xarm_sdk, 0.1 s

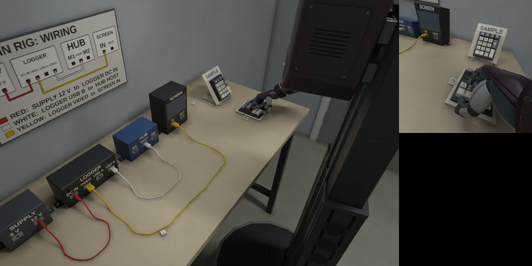R 219 -366 28, 14 50 -86, 96 -27 1, 18, tips 14 19 91, 14 62 91, 5 37 62, -9 33 56, -18 33 50. Base. Camera 74 677 730, 29 -72 -63, -92 -38 0
arm.set_servo_cartesian([219.5, -365.7, 28.4, 179.6, -31.2, 74.8])
arm.set_gripper_position(186)
arm.move_thumb(14.2, 19.1, 90.6)
arm.move_index(13.7, 62.2, 90.5)
arm.move_middle(5.3, 36.6, 62.0)
arm.move_ring(-8.5, 33.4, 55.8)
arm.move_little(-18.0, 33.0, 50.0)
base.move(0.0, 0.0, 0.0)

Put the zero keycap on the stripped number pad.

arm.set_servo_cartesian([215.3, -364.9, 39.0, 182.6, -31.2, 73.3])
arm.set_gripper_position(192)
arm.move_thumb(14.4, 19.1, 90.9)
arm.move_index(12.7, 64.7, 91.3)
arm.move_middle(5.4, 36.7, 62.2)
arm.move_ring(-8.5, 34.4, 56.0)
arm.move_little(-18.3, 33.1, 49.7)
